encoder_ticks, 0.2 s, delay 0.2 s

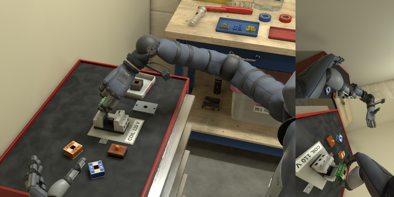R joints 79 48 -57 86 94 -66 -67, 650 -212 99, 58 -1 -82, 2 100 -1, 39, tips 15 19 124, 24 72 125, 6 72 126, -10 42 56, -22 42 51. L joints 45 50 -17 105 95 -42 84, 592 192 254, 12 -98 16, -97 -8 21, 96, tips 15 12 123, 21 -106 124, 4 -106 125, -13 -107 122, -28 -104 102. Torso joints 643. Camera 217 728 918, 24 -75 -61, -95 -30 0
2942,2592,1397,3032,3118,1293,1286,39,15,19,124,24,72,125,6,72,126,-10,42,56,-22,42,51,2564,2612,1859,3237,3131,1565,3000,96,15,12,123,21,-106,124,4,-106,125,-13,-107,122,-28,-104,102,643

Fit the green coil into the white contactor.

2914,2609,1407,3056,3139,1300,1259,24,16,34,121,23,64,124,7,64,123,-10,43,56,-21,41,51,2563,2613,1860,3238,3131,1565,3000,96,15,12,123,21,-106,124,4,-106,125,-13,-107,122,-28,-104,102,643
